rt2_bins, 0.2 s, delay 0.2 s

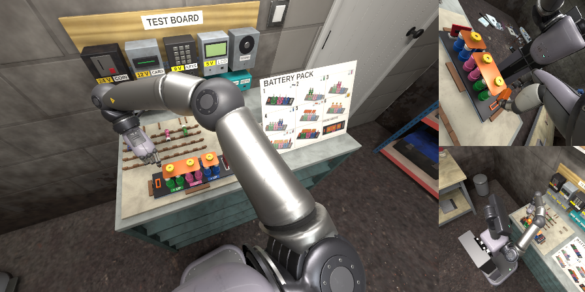R 442 32 974, 0 -2 -100, -97 -24 1, 14, tips 13 21 105, 12 58 105, 5 38 53, -8 36 47. Base. Head -25 52. Camera 119 -32 1384, 56 -26 -79, -42 -91 0

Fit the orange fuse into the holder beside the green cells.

0 127 129 116 128 128 108 255 128 128 128 128 128 128 128 128 128 128 128 128 128 128 128 128 128
